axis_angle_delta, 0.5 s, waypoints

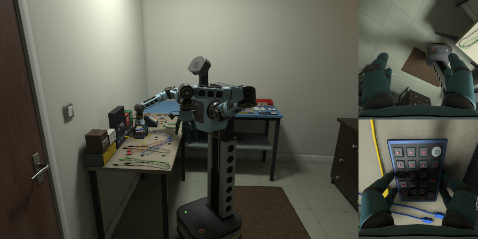R 330 -551 817, 0 0 -100, 82 -57 0, 94, tips 18 -55 131, 19 55 131, -19 55 131, -19 -55 132. L 409 369 1136, 0 0 -100, -1 -100 0, 112, tips 19 66 131, 19 -66 131, -19 -66 131, -19 66 131. Base. Camera 977 1369 1600, -44 -84 -31, -88 47 -1

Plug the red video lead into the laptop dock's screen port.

right position: -0.7 0.5 -0.1; gripper: 9.9; thumb: 0.0 -0.3 0.0; index: 0.0 0.2 0.0; middle: 0.0 0.3 0.0; ring: 0.0 -0.3 0.0
left position: 0.0 0.0 0.0
base: 0.0 0.0 0.0
